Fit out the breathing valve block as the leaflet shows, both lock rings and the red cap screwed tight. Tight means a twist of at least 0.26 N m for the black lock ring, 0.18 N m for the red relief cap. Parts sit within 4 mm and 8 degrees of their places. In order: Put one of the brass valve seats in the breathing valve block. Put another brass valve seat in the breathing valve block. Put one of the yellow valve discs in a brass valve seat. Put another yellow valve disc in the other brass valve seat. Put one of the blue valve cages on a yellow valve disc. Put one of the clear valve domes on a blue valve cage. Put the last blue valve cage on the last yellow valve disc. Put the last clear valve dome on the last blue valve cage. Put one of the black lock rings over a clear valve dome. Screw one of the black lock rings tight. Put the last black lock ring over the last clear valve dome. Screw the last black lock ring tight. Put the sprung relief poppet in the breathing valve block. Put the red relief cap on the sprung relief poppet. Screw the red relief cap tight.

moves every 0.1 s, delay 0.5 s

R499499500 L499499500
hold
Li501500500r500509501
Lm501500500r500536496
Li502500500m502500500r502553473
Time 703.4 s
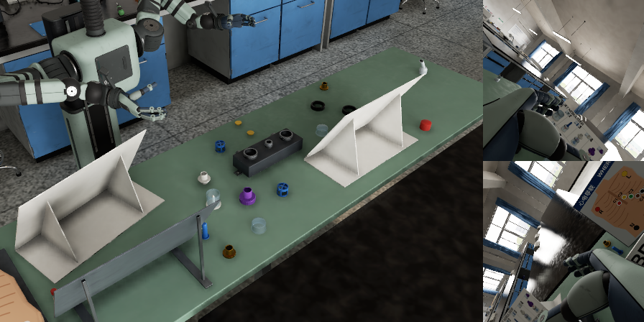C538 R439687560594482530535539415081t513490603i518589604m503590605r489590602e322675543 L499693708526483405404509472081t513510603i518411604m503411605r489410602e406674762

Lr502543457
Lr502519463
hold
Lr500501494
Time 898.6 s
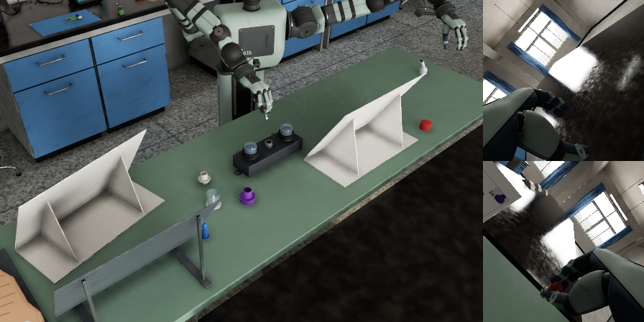C538 R519704571521593472557465426008t512527604i520547605m505547605r492537546e445641647 L685690648513594468466534588054t513494605i520428605m505428605r492466556e633678729

R503517521503499502500 L495528498502501501500
R507515533503498502500 L492539494501502501500
R508512543503497502500 L488544492499503500500
R507520543502497502500 L489547494498503499500
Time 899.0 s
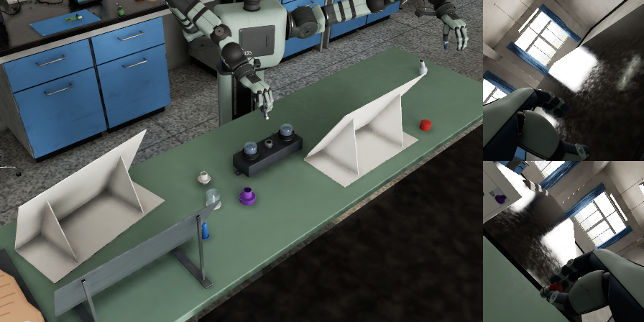C538 R519704571521593472557465426007t512527604i521547605m505547605r492537546e445641647 L686690649513594468466534588054t513494605i520428605m505428605r492466556e633678729

R506529537502496502500 L492549497497503499500
R504536525507496505500 L495551497500504500500
R503539515511497509500 L497550497505504501500
R503539509512497511500 L498545497511503503500
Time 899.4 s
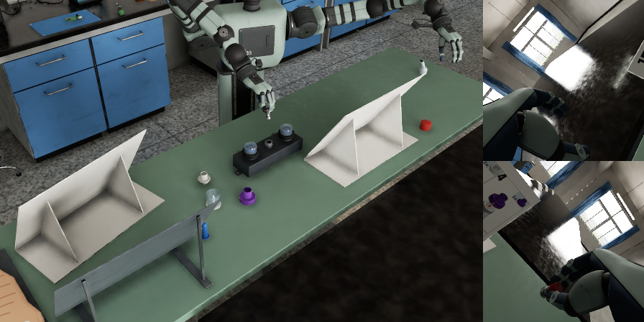C538 R521710582519595476560469426007t512527604i521547605m505547605r492537546e446640648 L683703646511595470468532589054t513494605i520428605m505428605r492466556e634685732

R502537506512498511500 L498540497515503504500
R500532504508498508500 L498537497516503504500
R499526502504499504500 L498535498516502504500
R498514501502500501500 L498531499512501503500
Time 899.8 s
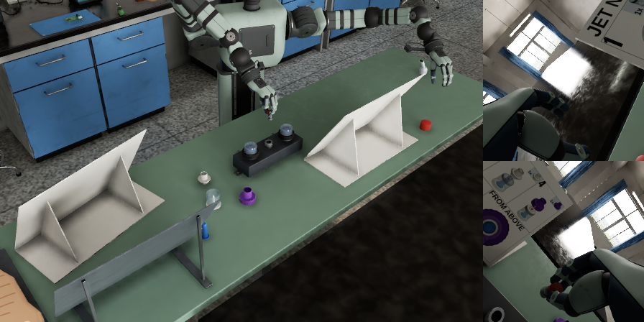C538 R524724596514598484566479428007t512527604i521547605m505547605r492537546e449639649 L680726645509595469473532591054t513494605i520428605m505428605r492466556e634699737

L498526500506501502500
R499499502 L499514502
L499503502
R499499501
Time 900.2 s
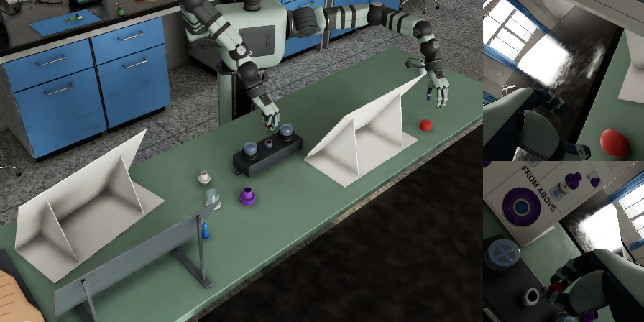C538 R525740599500600499570499428007t512527604i521547605m505547605r492537546e459644642 L680745644503600491476509597054t513494605i520428605m505428605r492466556e635691730

hold
hold
hold
L498498501
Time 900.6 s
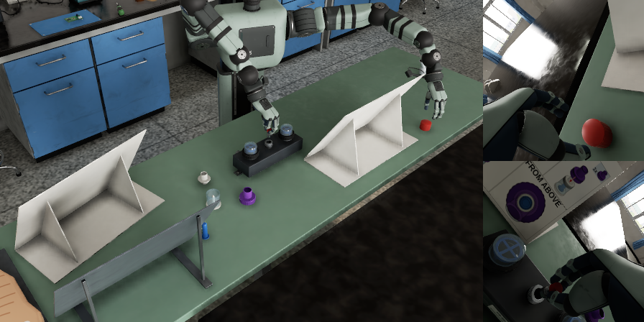C538 R525742599500600500569500428007t512527604i521547605m505547605r492537546e461646641 L680754644500600500477500597054t513494605i520428605m505428605r492466556e635688722

L498498500
L498498500
hold
hold
hold
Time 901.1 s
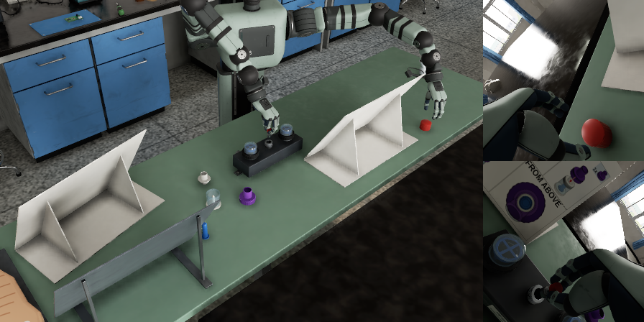C538 R525742599500600500569500428007t512527604i521547605m505547605r492537546e461646640 L680755644500600499477501597054t513494605i520428605m505428605r492466556e635689722

R499506499t502514496i497492497 L497506503501500500500
R500512498 L496514504
R500512499 L496518503
R499508500 L496518503i500502500m500502500
R498505501 L497517502t500496500i500505500m500505500
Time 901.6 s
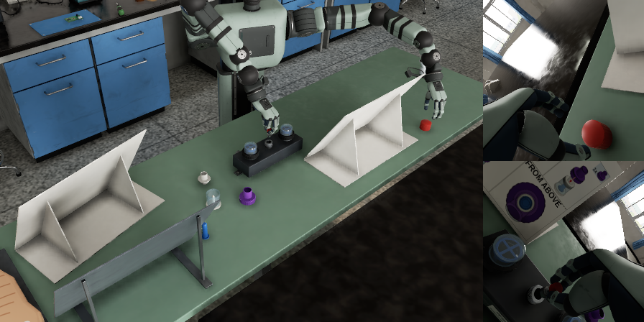C538 R525742599500600500569500428007t512527604i521547605m505547605r492537546e461646640 L680754643500600499477501597054t513494605i520428605m505428605r492466556e635688722

R498504501 L498515502t500493500i500508500m500508500
R498503501 L498511501t500490500i500510500m500510500
L498507500t500490500
Lt500495500i500505500m500505500
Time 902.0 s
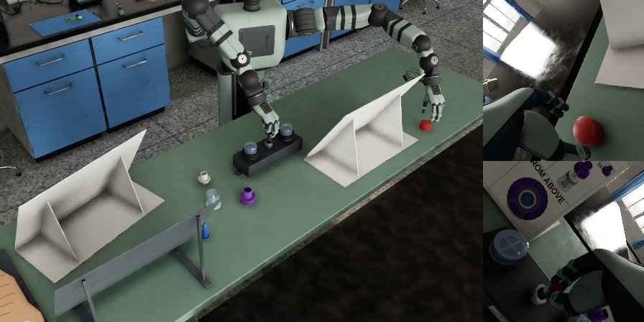C538 R525746598500600500569500428008t512527604i519547605m504547605r492537546e462648638 L679760644500600501477499597054t513494605i520428605m505428605r492466556e635690722

L499500502t500499499i500501500m500501500
Lt501493498i499503499m500503499r500500498
Lt501487497i499506498m500506498
Lt501486498i499507499r500500497
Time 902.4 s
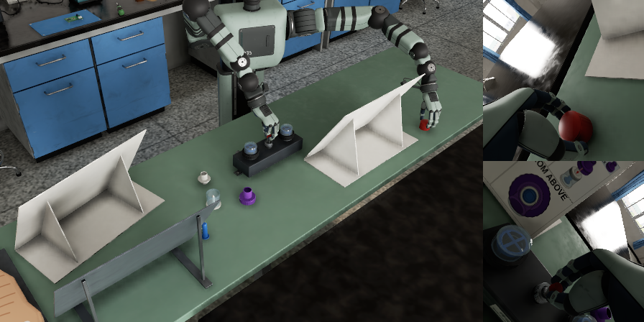C538 R525748598500600500569500428008t512527604i519547605m504547605r492537546e462649637 L678767645500600500477499597039t513488605i520436605m505436605r492466556e635692721

Lt501486498i499508499m500507498
Lr500500498
Lr500500498
L499499501r500500498
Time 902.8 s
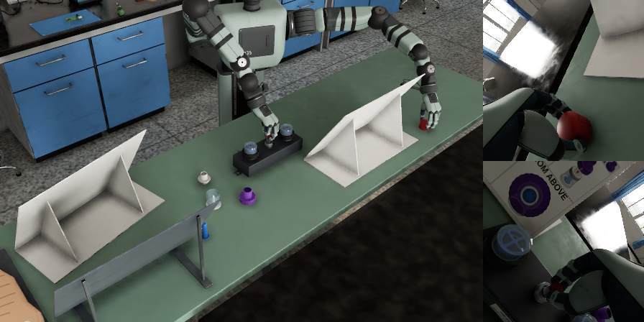C538 R525748598500600500569500428008t512527604i519547606m504547605r492537546e462649637 L678768645500600500477500597035t513486604i520438605m505438605r492466555e635692721

R499501501 L499493501
R499504501 L498485501r500500498
R499505501 L497475501498499499500
R499505500 L497468502495497498500
R499504501 L496464504490496497500r500499498
R499502501t501510497i499493497m500496498 L495463506486495496500
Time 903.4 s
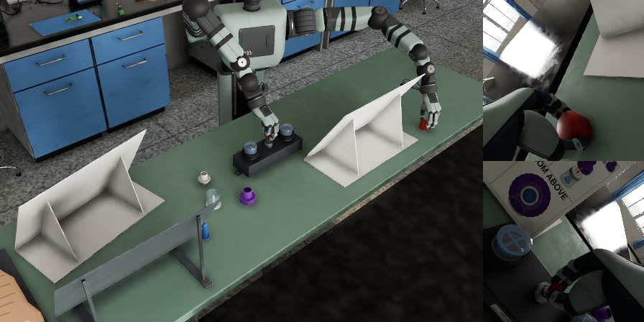C538 R525748598500600500569500428008t512527604i519547606m504547605r492537546e462649637 L678768645500600500477500597034t513485604i520438605m505439605r492466551e635692721

R499501501t500504499i500498499m500499499 L494464508485494496500
R499501501t500499500i500501500m500501500 L492464509486493496500
L488461510488492495500t500486497r500499499e492526521
R498499500t500499500i499501500m500501500 L485457511492491496500
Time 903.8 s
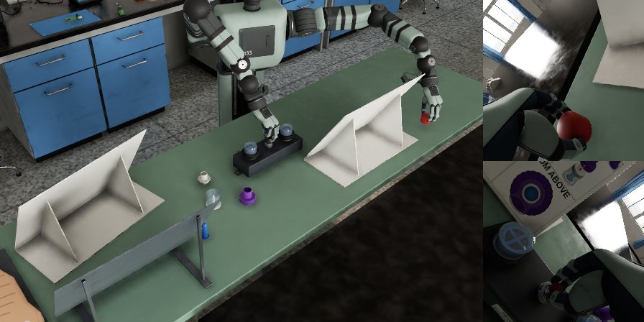C538 R525751598500600500569500428008t512527604i519547606m504547605r492537546e463651636 L678756645502600495474505596034t513485604i520439605m505439605r492466549e635694730

R498492500t500499500 L481455514497490499500
R498484500t500497500i500503500m500503500 L478457516501490501500
R498474499497501498500t501493500i500509500m500508500r500499502e489489509 L474461519504490503500
R496468498495502495500m500509500r500499504 L472467520506491504500e505477495
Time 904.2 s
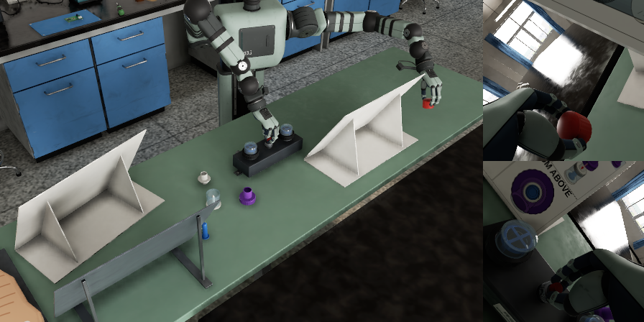C538 R525751598500600500569500428010t512526604i520549606m504548605r492537546e463651636 L676743647509597476467526591034t513485604i520439605m505439605r492465548e633706741

R494473496494503495500t500497500i501506500m501506500r500499504 L475480518505493502500e502479501
R493480495494502495500m501503500r500499505 L479493514503495501500e499486508
R494484494494502495500t500501500r500499504 L482498512501497501500e497489512
R494485494494502495500r500499504 L482500512501497501500e496488514
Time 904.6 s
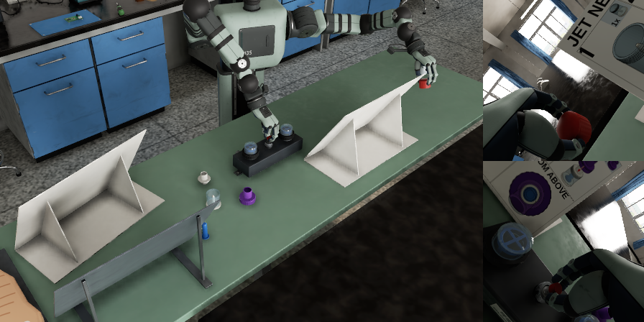C538 R525748598500600500569500428014t512524604i519550606m504550605r492537546e462649637 L668724652516594471455533583034t512485604i520439605m505439605r492464547e631709746

R489481489493504494500 L485504511e495491515
R482475481490506492500 L490514507500498500500t502486497e493495516
R477473472491507492500 L494515504
R473475465494508495500 L496507502
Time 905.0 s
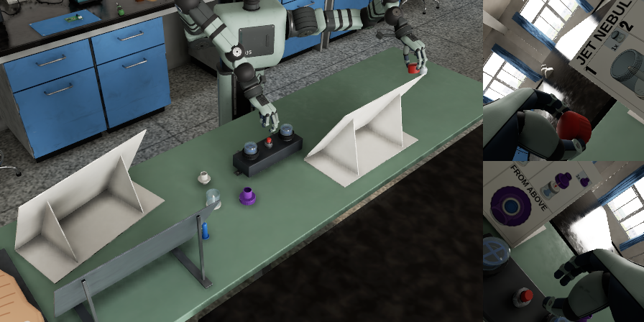C538 R523737596507599491567489426027t512519605i520559606m505558605r492535551e455644641 L658715660516596479445527579034t512485604i520439605m505439605r492464547e631702747

R471482461498509498500
R471486459500509500500
R470493459500508500500
R470501460498507499500
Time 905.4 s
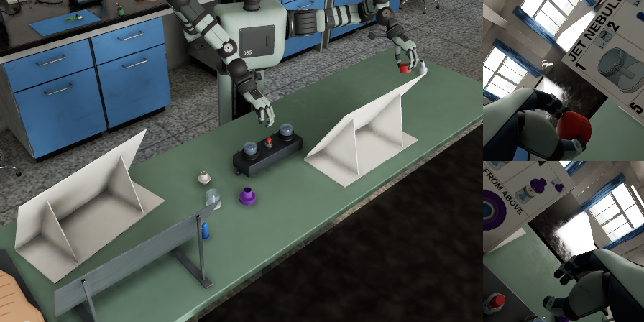C538 R518726588517596477559471424027t512520604i520559606m505559605r492534555e445643645 L652719665516597480441525577034t512485604i520439605m505439605r492464547e628699755

R474510468497506499500
R484519481498504499500
R493518492498502499500
hold
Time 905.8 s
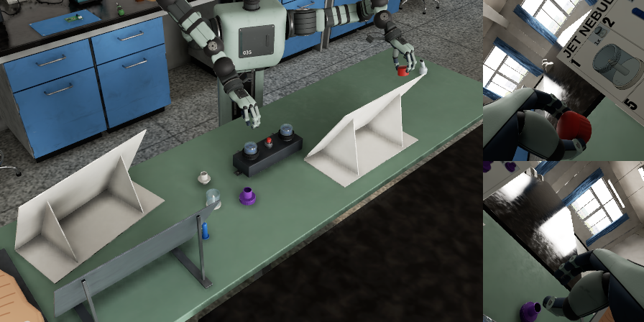C538 R507719572517595472549468419027t512520604i520559606m505559605r492534555e441644645 L652720665516597480441525577034t512485604i520439605m505439605r492464547e628699755

R499501502
L499499501
hold
hold
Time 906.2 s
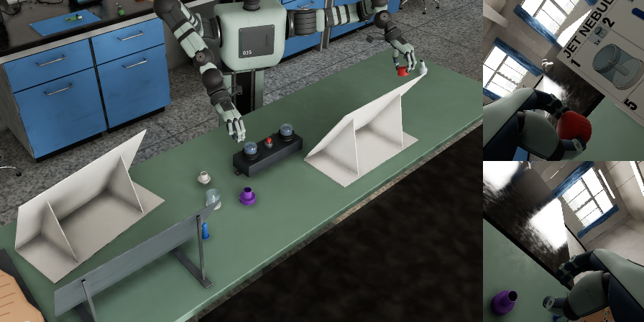C538 R497723558515594469541465416027t512520604i520559606m505559605r492534555e439650640 L652720665516597480441525577034t512485604i520439605m505439605r492464547e628699755

hold
L500500500
R499499501
hold
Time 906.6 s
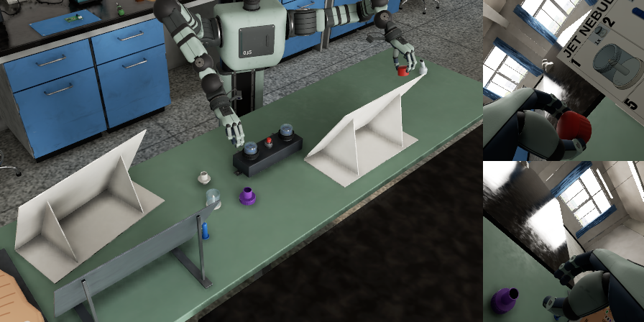C538 R496725557516593467540464416027t512520604i520559606m505559605r492534555e439651639 L652720665516597480441525577034t512485604i520439605m505439605r492464547e628699755

hold
B500496500
B500485500
R497500500500500500500 B499471499
B498458499
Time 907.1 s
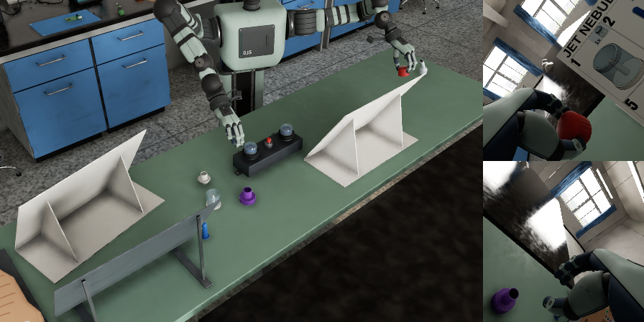C538 R496725557516593467540464416027t512520604i520559606m505559605r492534555e439651639 L652721665516597480441525577034t512485604i520439605m505439605r492464547e628699755

B498449499
B498444499
B498446498
B499453499
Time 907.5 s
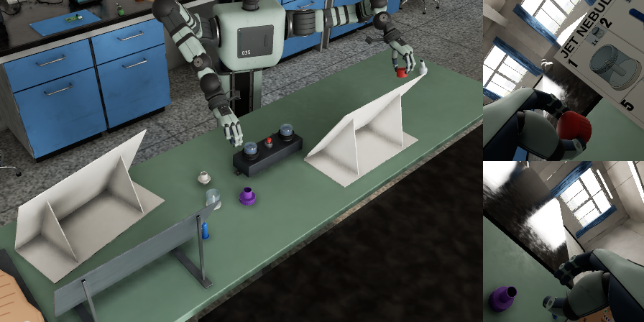C538 R494725557515593467541464416027t512520604i520559606m505559605r492534555e436651638 L649722664515597480441525577034t512485604i520439605m505439605r492464547e625699754

B499464499
B499478499
hold
hold
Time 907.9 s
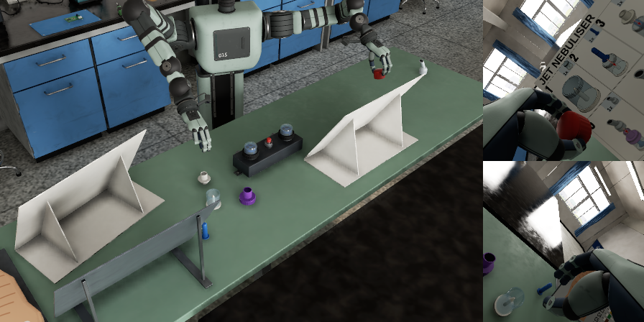C538 R468726551515593467540464416027t512520604i520559606m505559605r492534555e415652633 L625720658516597480442526577034t512485604i520439605m505439605r492464547e605699749

hold
hold
hold
hold
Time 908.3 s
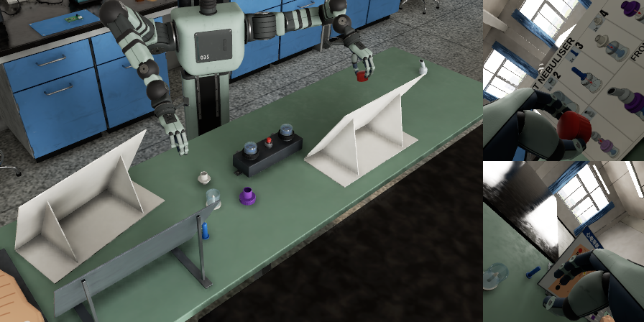C538 R454726547516593468540464415027t512520604i520559606m505559605r492534555e399651630 L611720654516597480442526577034t512485604i520439605m505439605r492464547e588699745

R498499501
hold
hold
hold
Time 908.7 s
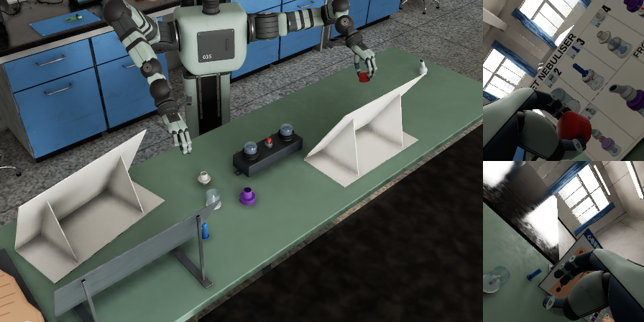C538 R457725548515593467540464416027t512520604i520559606m505559605r492534555e399651630 L613721654515597480442525577034t512485604i520439605m505439605r492464547e589699745

L488499490499500501500e505494492
L478499477497500502500e508490483
L475500465493500503500
L475502457490499504500
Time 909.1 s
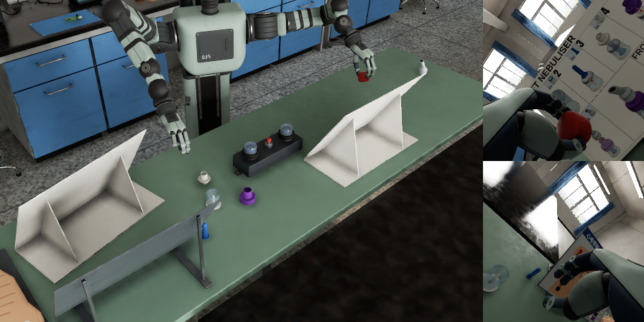C538 R456725548515593467540464416027t512520604i520559606m505559605r492534555e399651630 L612721654515597480442525577034t512485604i520439605m505439605r492464547e588699745

L472503457490498505500
L469503460491497504500
L473502471494497502500
L478502483498497500500
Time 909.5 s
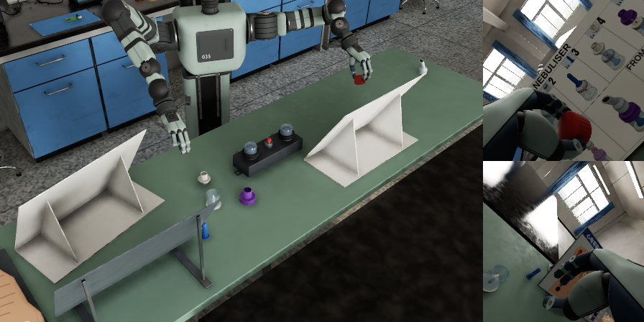C538 R456725548515593467540464416027t512520604i520559606m505559605r492534555e399651630 L605721645513596475441528576034t512485604i520439605m505439605r492464547e591696739

L480501488499497500500
L480501487499497500500
L480502487500497500500e498481466
L480502488500497500500e494467470
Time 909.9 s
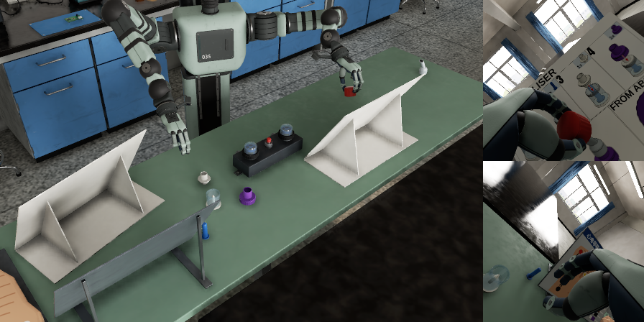C538 R456725548515593467540464416027t512520604i520559606m505559605r492534555e399651630 L594723629508593464437533570034t512485604i520439605m505439605r492464547e595694727

L483499492500496500500e491460476
L485500495500496500500e489464477
L485501494500496500500e486467474
L485501493500496500500e483468472
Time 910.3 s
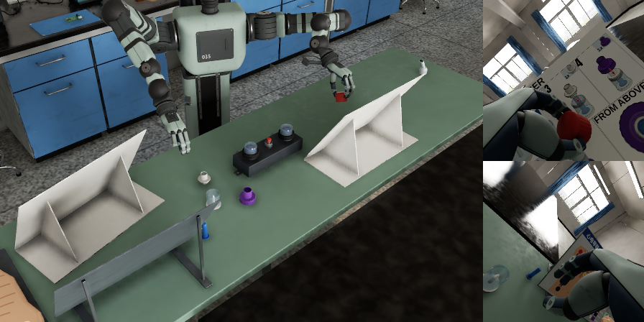C538 R456725548515593467540464416027t512520604i520559606m505559605r492534555e399651630 L586724622510593463433533567034t512485604i520439605m505439605r492464547e596692713

L485501493500496500500e480470472
L479502491500495500500e470464464
L471503489501492500500e452457451
L467503488501489500500t502486498m500507498e439459447
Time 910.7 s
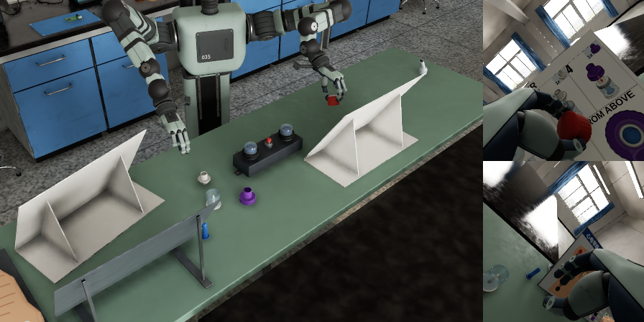C538 R456725548515593467540464416027t512520604i520559606m505559605r492534555e399651630 L579724618512592464430534563034t512485604i520439605m505439605r492464547e593676702

L463503486500487501500e430468450
L458505485501484502500e421477454
L456506485503483504500e423487464
L458505486505485506500e437494477
